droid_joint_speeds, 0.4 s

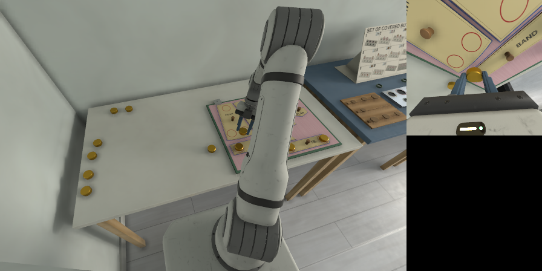R joints 28 38 105 6 57 11, 469 -197 73, -25 24 -94, -69 -72 0, 37. Torso joints 493. Base. Camera -4 129 718, 60 -17 -78, -28 -96 0

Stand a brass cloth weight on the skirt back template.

[0.28, 0.29, -0.58, -0.12, 0.30, -0.19, 0.70, 0.000, 0.000, 0.000, 0.000]
